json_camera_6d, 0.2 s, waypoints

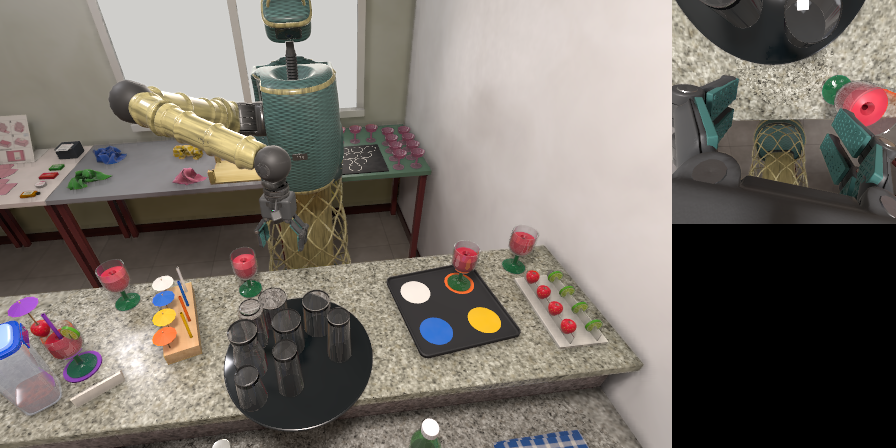R -143 48 1030, 3 83 56, -98 -9 19, 96. Base. Camera 1954, -2 -79 -61
{"arm": {"position": [-0.143, 0.048, 1.030], "rotation": [-0.203, 0.551, -0.809, -0.979, -0.089, 0.185], "gripper": 0.096}, "base": [0.000, 0.000, 0.000]}

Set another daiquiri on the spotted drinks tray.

{"arm": {"position": [-0.193, 0.049, 1.031], "rotation": [-0.260, 0.578, -0.774, -0.965, -0.137, 0.222], "gripper": 0.097}, "base": [0.000, 0.000, 0.000]}
